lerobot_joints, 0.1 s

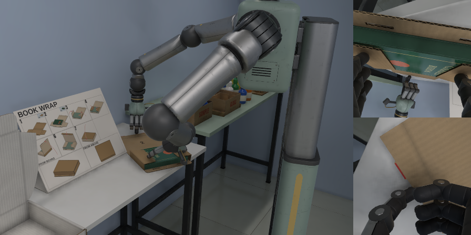R joints 75 31 -114 53 -55 12 9, 602 -320 19, -2 8 -100, -31 95 9, 0, tips 0 -1 146, 23 11 108, 0 11 108, -23 11 108. L joints 47 33 -112 110 14 -37 -27, 389 -70 52, 44 -62 -65, 75 65 -12, 123, tips 0 72 144, 23 -68 147, 0 -68 147, -23 -68 147. Torso joints 818. Base. Camera 43 1305 704, 21 -92 -34, -97 -23 4
{"right_j1.pos": 74.9, "right_j2.pos": 31.2, "right_j3.pos": -114.3, "right_j4.pos": 53.3, "right_j5.pos": -55.1, "right_j6.pos": 12.3, "right_j7.pos": 9.4, "right_grip.pos": 0, "right_thumb_x.pos": 0.0, "right_thumb_y.pos": -1.5, "right_thumb_z.pos": 146.1, "right_index_x.pos": 23.0, "right_index_y.pos": 10.7, "right_index_z.pos": 108.2, "right_middle_x.pos": 0.0, "right_middle_y.pos": 11.5, "right_middle_z.pos": 108.1, "right_ring_x.pos": -23.0, "right_ring_y.pos": 10.9, "right_ring_z.pos": 108.1, "left_j1.pos": 46.9, "left_j2.pos": 32.9, "left_j3.pos": -111.8, "left_j4.pos": 109.8, "left_j5.pos": 13.6, "left_j6.pos": -37.1, "left_j7.pos": -27.2, "left_grip.pos": 97, "left_thumb_x.pos": 0.0, "left_thumb_y.pos": 72.2, "left_thumb_z.pos": 144.5, "left_index_x.pos": 23.0, "left_index_y.pos": -67.8, "left_index_z.pos": 146.7, "left_middle_x.pos": 0.0, "left_middle_y.pos": -68.2, "left_middle_z.pos": 146.6, "left_ring_x.pos": -23.0, "left_ring_y.pos": -68.1, "left_ring_z.pos": 146.8, "t1.pos": 818.2, "forward.pos": 0.0, "left.pos": 0.0, "turn_left.pos": 0.0}

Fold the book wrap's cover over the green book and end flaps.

{"right_j1.pos": 77.0, "right_j2.pos": 32.4, "right_j3.pos": -115.8, "right_j4.pos": 57.3, "right_j5.pos": -55.2, "right_j6.pos": 12.5, "right_j7.pos": 11.7, "right_grip.pos": 0, "right_thumb_x.pos": 0.0, "right_thumb_y.pos": 1.4, "right_thumb_z.pos": 145.3, "right_index_x.pos": 23.0, "right_index_y.pos": 11.0, "right_index_z.pos": 108.7, "right_middle_x.pos": 0.0, "right_middle_y.pos": 12.2, "right_middle_z.pos": 108.9, "right_ring_x.pos": -23.0, "right_ring_y.pos": 10.6, "right_ring_z.pos": 108.2, "left_j1.pos": 46.8, "left_j2.pos": 32.9, "left_j3.pos": -112.1, "left_j4.pos": 108.9, "left_j5.pos": 12.9, "left_j6.pos": -36.5, "left_j7.pos": -27.2, "left_grip.pos": 96, "left_thumb_x.pos": 0.0, "left_thumb_y.pos": 71.0, "left_thumb_z.pos": 145.1, "left_index_x.pos": 23.0, "left_index_y.pos": -63.2, "left_index_z.pos": 148.2, "left_middle_x.pos": 0.0, "left_middle_y.pos": -68.1, "left_middle_z.pos": 146.7, "left_ring_x.pos": -23.0, "left_ring_y.pos": -68.0, "left_ring_z.pos": 146.9, "t1.pos": 817.1, "forward.pos": -0.1, "left.pos": 0.1, "turn_left.pos": 0.0}
